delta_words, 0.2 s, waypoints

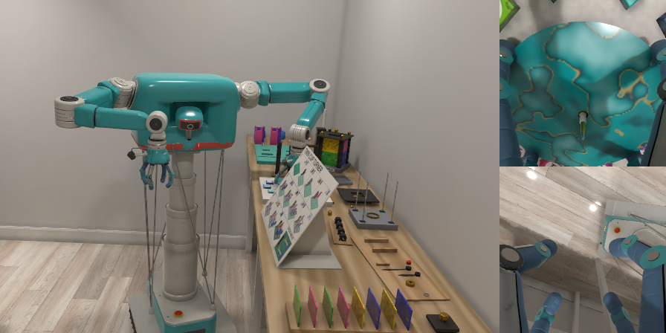R -288 538 1526, 1 100 0, 28 0 96, 67, tips 0 -40 123, 41 0 123, 0 40 123, -40 0 123. L 225 619 1854, -1 100 0, -99 -1 -11, 126, tips 0 79 118, 78 0 120, 0 -78 119, -78 0 120. Base. Camera 665, 2 29 96, 100 -6 0

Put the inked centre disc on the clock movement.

R right 0 open 1i499500500m500500500r500500500 L down 3 away 1t500486505i457499507m501532507r541499507 B500500500
